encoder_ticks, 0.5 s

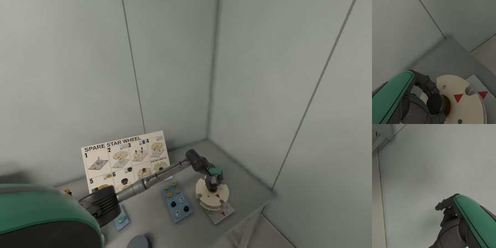R joints -30 23 78 130 68 -87 -45, 211 -566 1134, 17 -33 -93, 98 15 13, 64, tips 15 -7 124, 15 101 125, 6 44 74, -10 41 66, -21 39 60. L joints 32 34 -39 96 43 -63 2, 520 126 957, 0 0 -100, -83 55 0, 35, tips 16 -22 124, 24 -71 125, 6 -72 125, -10 -41 57, -22 -41 52. Torso joints 397. Base. Head 28 25. Camera 86 43 1489, 80 42 -43, 47 -88 -1
1707,2310,2935,3526,2823,1060,1536,64,15,-7,124,15,101,125,6,44,74,-10,41,66,-21,39,60,2407,2434,1606,3137,2540,1334,2073,35,16,-22,124,24,-71,125,6,-72,125,-10,-41,57,-22,-41,52,397,0,0,2048,2366,2332

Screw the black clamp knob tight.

1707,2311,2934,3525,2822,1060,1537,64,15,-8,124,15,101,125,6,44,74,-10,41,65,-21,39,60,2601,2356,1544,2796,2985,1134,1220,19,16,-51,115,22,-59,122,6,-59,121,-10,-43,56,-21,-42,51,397,0,0,2048,2366,2332
